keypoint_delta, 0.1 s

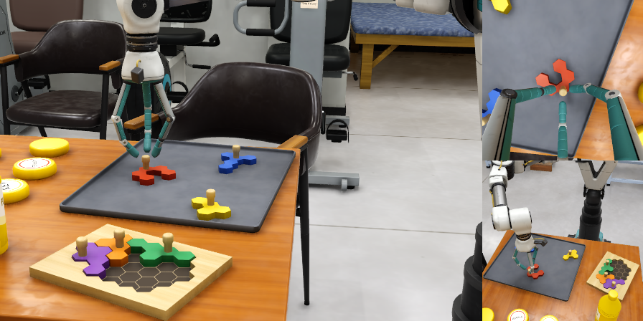R -186 421 1294, 0 100 0, -87 0 48, 29, tips 0 -21 199, 18 11 200, -18 11 199. Camera 478, 0 32 95, 100 -1 0

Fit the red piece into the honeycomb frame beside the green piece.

R500521500499500499499500499t500501500i499501500m500500500
